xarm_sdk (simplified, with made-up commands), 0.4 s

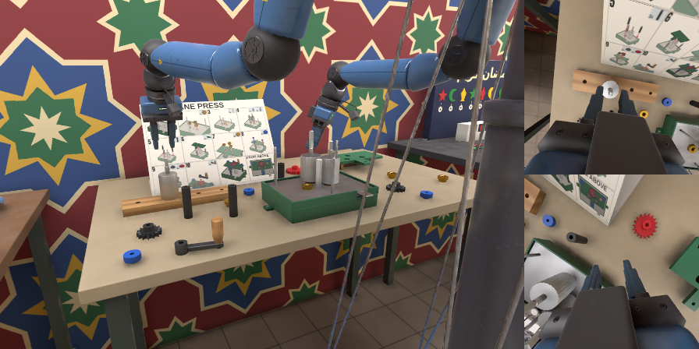R 515 -36 132, 24 24 -94, 71 -71 0, 42. L 531 417 178, 34 0 -94, 0 -100 0, 30. Base. Camera -348 510 337, 88 -38 -29, -40 -92 -2
right.set_servo_cartesian([514.5, -35.9, 132.0, 179.9, -20.0, 45.1])
right.set_gripper_position(381)
left.set_servo_cartesian([530.6, 417.1, 178.4, -179.8, -19.7, -0.1])
left.set_gripper_position(274)
base.move(0.0, 0.0, 0.0)

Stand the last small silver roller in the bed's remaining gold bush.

right.set_servo_cartesian([514.6, -36.1, 131.9, 179.9, -20.0, 45.1])
left.set_servo_cartesian([530.7, 416.3, 168.1, -179.7, -19.9, 0.1])
